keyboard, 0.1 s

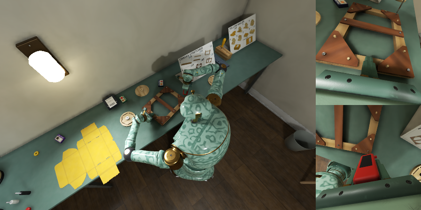R 154 1033 748, 0 100 2, 33 -2 95, 42. L -155 1186 604, 53 64 56, 72 2 -70, 0. Base. Camera 1999, -8 86 51, 100 9 0

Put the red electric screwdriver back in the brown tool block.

R> x10
